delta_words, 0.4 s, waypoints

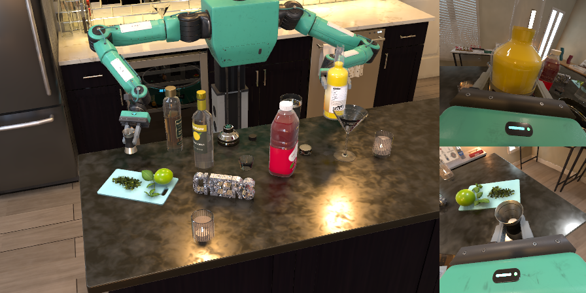R -370 970 1632, -15 51 -85, -99 0 17, 29. L 438 809 1747, -7 0 -100, -100 1 7, 81. Base. Camera 1042, -1 52 85, 100 2 0

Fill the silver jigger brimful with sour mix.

R right 3 up 103 near 13 ccw 2 tipleft 1 close 29 L up 3 away 2 tipaway 0 close 10
